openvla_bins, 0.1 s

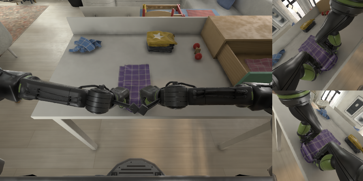R 42 65 583, -6 60 80, -49 -72 50, 0, tips 15 42 124, 22 52 126, 3 50 124, -13 46 122, -28 49 109. L -51 69 580, 6 60 80, -31 77 -55, 0, tips 14 -43 123, 22 -53 127, 3 -52 124, -13 -47 121, -27 -49 109. Base. Head 0 54. Camera 1376, 0 -59 -81

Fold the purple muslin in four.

128 125 125 128 128 128 0 128 128 128 128 128 128 128 128 128 128 128 128 128 128 128 128 124 125 128 128 128 0 128 128 128 128 128 128 128 128 128 128 128 128 128 128 128 128 128 128 128 128
